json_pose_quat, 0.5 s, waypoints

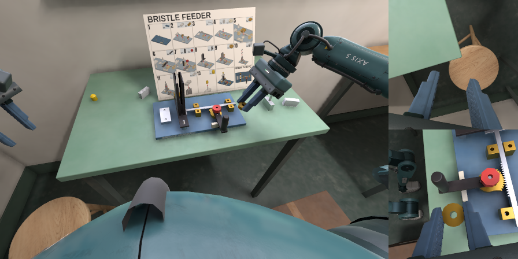R 450 -244 917, -4 56 -82, 100 6 0, 25. L 401 300 981, 0 0 -100, -86 51 0, 36. Base. Head -12 50. Camera 105 -16 1257, 63 -13 -77, -21 -98 0
{"right": {"position": [0.450, -0.244, 0.917], "rotation": [0.217, -0.655, -0.695, -0.202], "gripper": 0.025}, "left": {"position": [0.401, 0.300, 0.981], "rotation": [0.001, 0.496, -0.869, 0.001], "gripper": 0.036}, "base": [0.000, 0.000, 0.000], "head": [-0.210, 0.871]}

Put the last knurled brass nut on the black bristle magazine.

{"right": {"position": [0.471, -0.110, 0.926], "rotation": [0.186, -0.744, -0.597, -0.235], "gripper": 0.000}}
